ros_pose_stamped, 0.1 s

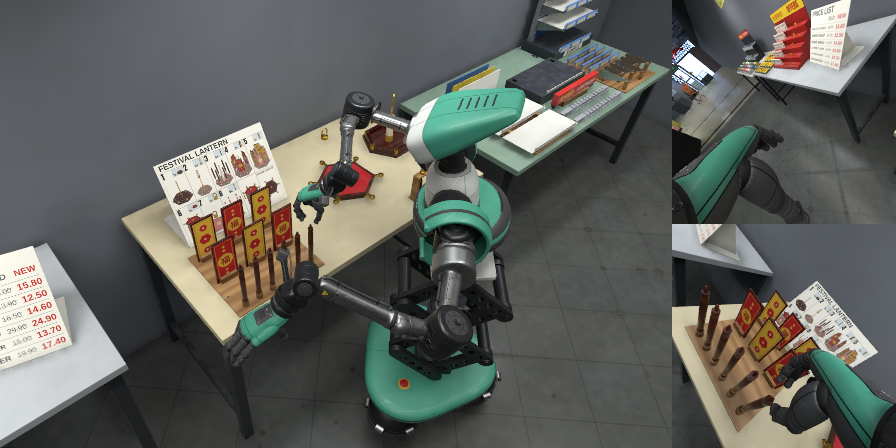R 454 23 218, -1 0 -100, 96 -29 -1, 29, tips 15 25 124, 24 69 125, 7 69 126, -10 40 66, -21 39 60. L 494 553 330, 1 0 -100, -89 -45 -1, 96, tips 15 12 123, 21 -106 124, 4 -106 125, -13 -107 122, -28 -104 102. Base. Camera 290 1180 1323, 5 -72 -69, -100 -10 3
right_pose: {position: {x: 0.4535, y: 0.0231, z: 0.2176}, orientation: {x: -0.804, y: -0.594, z: 0.004, w: 0.002}}
right_gripper: {position: 0.0293}
right_thumb: {thumb_x: 0.0153, thumb_y: 0.0250, thumb_z: 0.1242}
right_index: {index_x: 0.0236, index_y: 0.0690, index_z: 0.1254}
right_middle: {middle_x: 0.0065, middle_y: 0.0695, middle_z: 0.1256}
right_ring: {ring_x: -0.0101, ring_y: 0.0402, ring_z: 0.0662}
right_little: {little_x: -0.0214, little_y: 0.0392, little_z: 0.0597}
left_pose: {position: {x: 0.4939, y: 0.5534, z: 0.3304}, orientation: {x: -0.851, y: 0.526, z: -0.004, w: 0.003}}
left_gripper: {position: 0.0960}
left_thumb: {thumb_x: 0.0151, thumb_y: 0.0120, thumb_z: 0.1231}
left_index: {index_x: 0.0211, index_y: -0.1057, index_z: 0.1242}
left_middle: {middle_x: 0.0040, middle_y: -0.1063, middle_z: 0.1253}
left_ring: {ring_x: -0.0125, ring_y: -0.1069, ring_z: 0.1216}
left_little: {little_x: -0.0281, little_y: -0.1044, little_z: 0.1022}
base: {forward: 0.0000, left: 0.0000, turn_left: 0.000}

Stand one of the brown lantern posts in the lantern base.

right_pose: {position: {x: 0.4531, y: 0.0226, z: 0.2082}, orientation: {x: -0.804, y: -0.594, z: 0.004, w: 0.002}}
right_gripper: {position: 0.0297}
right_thumb: {thumb_x: 0.0154, thumb_y: 0.0247, thumb_z: 0.1242}
right_index: {index_x: 0.0236, index_y: 0.0692, index_z: 0.1254}
right_middle: {middle_x: 0.0065, middle_y: 0.0692, middle_z: 0.1253}
right_ring: {ring_x: -0.0101, ring_y: 0.0400, ring_z: 0.0664}
right_little: {little_x: -0.0212, little_y: 0.0392, little_z: 0.0597}
left_pose: {position: {x: 0.4938, y: 0.5534, z: 0.3304}, orientation: {x: -0.851, y: 0.526, z: -0.004, w: 0.003}}
